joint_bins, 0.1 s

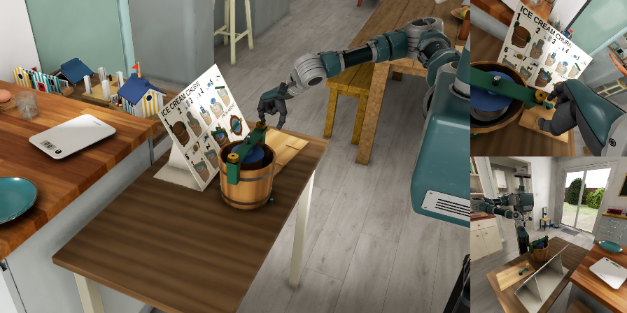R joints 87 76 -102 113 49 -58 67, 524 -332 201, 0 1 -100, 96 -26 0, 27, tips 15 19 124, 15 77 125, 6 43 74, -10 40 66, -22 39 59. Torso joints 761. Base. Camera 136 805 890, 34 -75 -56, -91 -42 2

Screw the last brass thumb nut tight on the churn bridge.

127 122 129 126 125 127 133 69 128 128 128 128 128 128 128 128 128 128 128 128 128 128 128 128 128 128 128
